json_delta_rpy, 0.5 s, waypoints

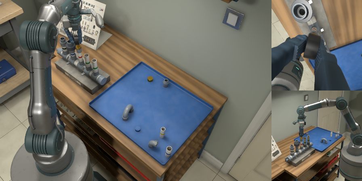R 508 328 274, 1 1 -100, 75 -66 0, 21. Base. Camera -138 -607 1209, 48 40 -78, 65 -76 1

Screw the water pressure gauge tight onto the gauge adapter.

{"arm": {"position": {"x": 7.9, "y": -5.6, "z": -2.4}, "rotation": {"roll": -0.1, "pitch": 0.4, "yaw": -0.4}, "grip": 0.71}}
